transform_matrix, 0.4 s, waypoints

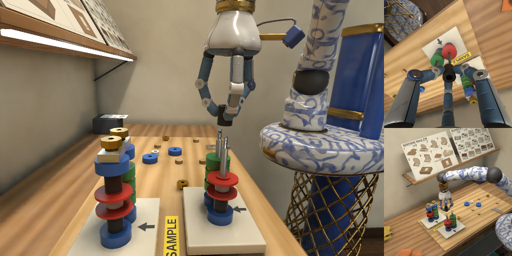R 522 263 238, 1 -1 -100, 97 24 0, 20, tips 0 -16 146, 17 10 146, -16 10 146. Base. Camera 713 600 300, -35 -91 -25, -94 35 4
matrix: -0.242 0.970 0.005 0.522 0.970 0.242 -0.010 0.263 -0.011 0.003 -1.000 0.238; gripper: 0.020; thumb: 0.000 -0.016 0.146; index: 0.017 0.010 0.146; middle: -0.016 0.010 0.146
base: 0.000 0.000 0.000

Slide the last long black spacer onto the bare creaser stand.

matrix: -0.238 0.971 0.002 0.520 0.971 0.238 -0.002 0.268 -0.003 0.001 -1.000 0.230; gripper: 0.005; thumb: 0.000 -0.002 0.139; index: -0.004 -0.001 0.135; middle: 0.005 0.001 0.135
